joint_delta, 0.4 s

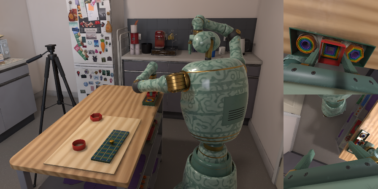R joints 151 34 -91 101 -95 135 -157, 388 -140 394, 0 0 -100, 0 100 0, 110. L joints 83 22 -64 83 116 -132 -29, 579 122 62, 1 0 -100, 75 -66 0, 68. Torso joints 224. Base. Camera -877 953 695, 83 -42 -36, -46 -89 -2

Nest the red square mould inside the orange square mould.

L470498506499457522477496 B500500500
